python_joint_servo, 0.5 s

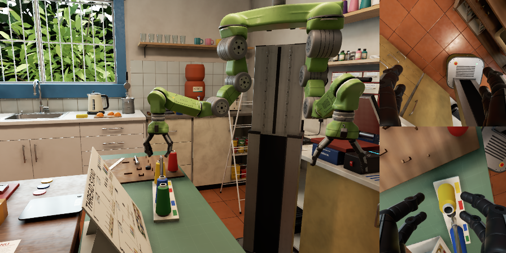R joints 37 -16 49 73 135 132 -19, 402 -416 152, 6 3 -100, -42 91 0, 58, tips 18 -37 147, 18 37 147, -18 37 147, -18 -37 147. L joints 18 -39 64 90 64 -153 136, 358 288 207, 0 0 -100, 0 -100 0, 126, tips 18 74 147, 18 -74 147, -18 -74 147, -18 74 147. Torso joints 847. Base. Camera 1312 240 484, -86 -47 -18, -48 88 1
right.servo_j([0.637, -0.271, 0.852, 1.277, 2.354, 2.312, -0.329])
right.gripper.move(0.058)
right.move_thumb(0.018, -0.037, 0.147)
right.move_index(0.018, 0.037, 0.147)
right.move_middle(-0.018, 0.037, 0.147)
right.move_ring(-0.018, -0.037, 0.147)
left.servo_j([0.315, -0.676, 1.110, 1.566, 1.116, -2.663, 2.372])
left.gripper.move(0.126)
left.move_thumb(0.018, 0.074, 0.147)
left.move_index(0.018, -0.074, 0.147)
left.move_middle(-0.018, -0.074, 0.147)
left.move_ring(-0.018, 0.074, 0.147)
torso.move(0.847)
base.move(0.000, 0.000, 0.000)

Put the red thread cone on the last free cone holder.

right.servo_j([0.938, -0.398, 1.124, 1.077, 2.353, 2.459, -1.519])
right.gripper.move(0.059)
right.move_index(0.018, 0.038, 0.147)
left.servo_j([0.315, -0.674, 1.109, 1.565, 1.116, -2.663, 2.372])
